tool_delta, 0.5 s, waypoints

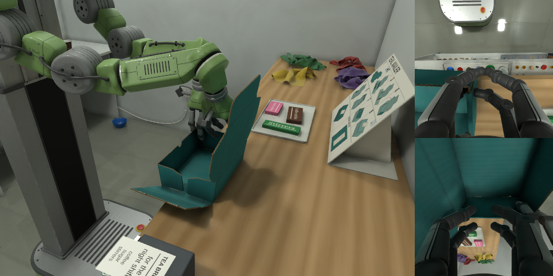R 60 419 747, 22 91 35, -89 5 44, 26, tips 19 -21 147, 18 21 147, -18 21 146, -18 -21 146. L -10 464 831, 0 100 0, 42 0 91, 0, tips 19 8 146, 18 -4 147, -18 -33 150, -18 -12 133. Base. Camera 1317, 1 51 86, 100 -2 0

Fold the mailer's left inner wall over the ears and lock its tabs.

R503497504500500501490t500505500i500495500m500496501r500505500 L500500500500500500500t500497499i500504498m500513498r500493494 B500500500
